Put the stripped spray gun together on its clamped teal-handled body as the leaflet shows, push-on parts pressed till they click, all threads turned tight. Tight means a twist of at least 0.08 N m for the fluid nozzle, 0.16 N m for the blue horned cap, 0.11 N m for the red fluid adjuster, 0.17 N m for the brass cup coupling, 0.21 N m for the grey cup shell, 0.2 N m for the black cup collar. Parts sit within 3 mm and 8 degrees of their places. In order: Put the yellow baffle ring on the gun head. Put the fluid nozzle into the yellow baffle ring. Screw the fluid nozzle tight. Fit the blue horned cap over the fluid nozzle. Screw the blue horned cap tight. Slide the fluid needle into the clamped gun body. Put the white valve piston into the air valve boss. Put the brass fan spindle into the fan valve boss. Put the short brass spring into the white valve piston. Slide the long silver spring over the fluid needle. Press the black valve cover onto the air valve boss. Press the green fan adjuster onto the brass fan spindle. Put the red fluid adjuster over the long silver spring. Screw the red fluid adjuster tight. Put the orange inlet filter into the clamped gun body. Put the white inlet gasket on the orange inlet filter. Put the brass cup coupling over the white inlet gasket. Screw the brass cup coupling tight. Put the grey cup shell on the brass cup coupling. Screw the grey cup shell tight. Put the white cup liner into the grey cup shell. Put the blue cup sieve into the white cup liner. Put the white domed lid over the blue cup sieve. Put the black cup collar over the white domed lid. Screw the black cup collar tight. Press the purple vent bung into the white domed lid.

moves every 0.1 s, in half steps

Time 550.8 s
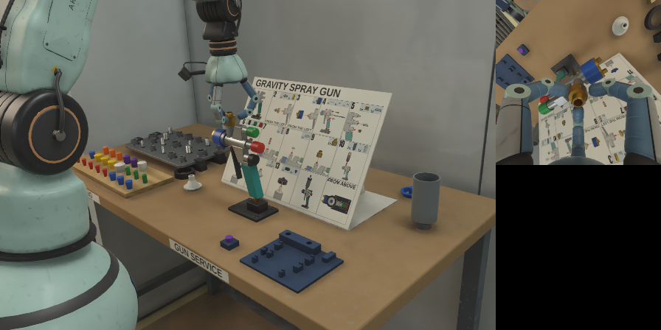C520 R484569508501600500525500597035t500474633i522513632m478513632e446457446

R500500500500384500500
R500500500500384500500
R500500500499384501500
R500500500499384499500
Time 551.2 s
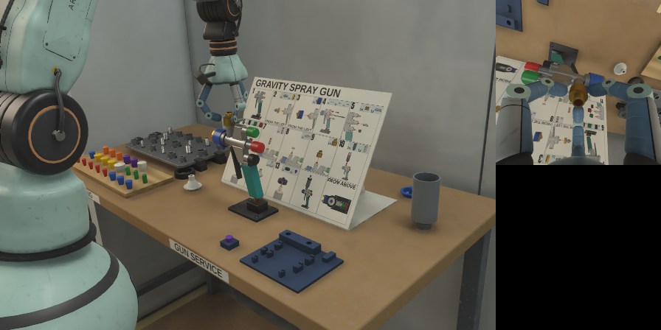C520 R484569507500600500442500581035t500474633i522513632m478513632e446457446

R500500500500384500500
R500500500500384500500
R501500499500384500500
R500500500500384500500t500506500i496498500m504498500
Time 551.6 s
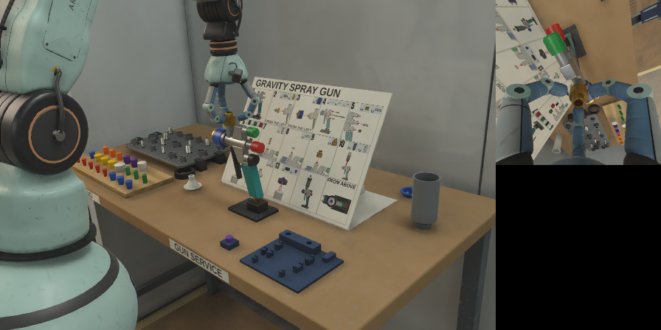C520 R484569507500600500400500507035t500474633i522513632m478513632e446457446

R500500500500384500500
R500500500500392500500i496498500m504498500
R500500500500432500500t500503500i496498500m504498500
Rt500499500i496498500m504498500
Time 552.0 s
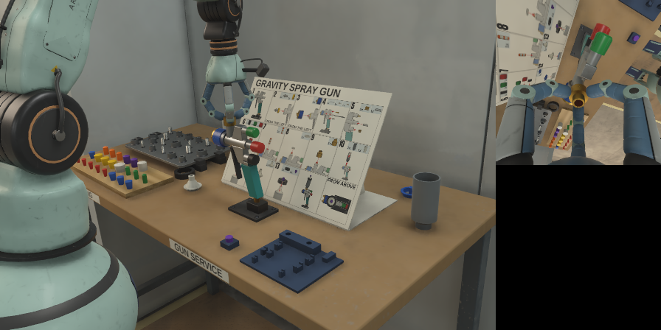C520 R484569507500600500421500439026t500480633i518511633m482511633e446458446

Rt500501499i497498498m504498498
Rt500504497i493495495m507496495
R501502501500508500500t500507495i490494492m510495492
R501500501500548500500m510495493
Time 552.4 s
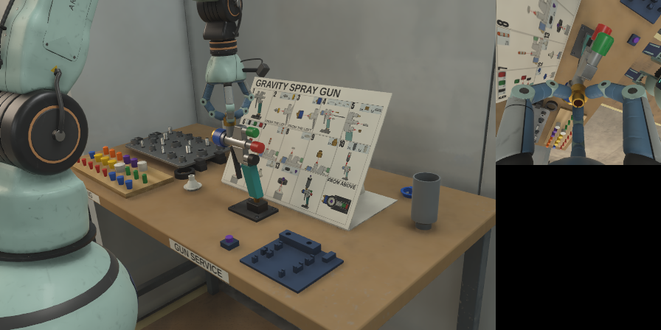C520 R484569507500600500420500440023t500480632i517510632m483509632e447458446

R501500501500592500500t500505497i491494494m509495495
R500500500501612499500
R500500500500616500500
R503500500500614500500i490496495
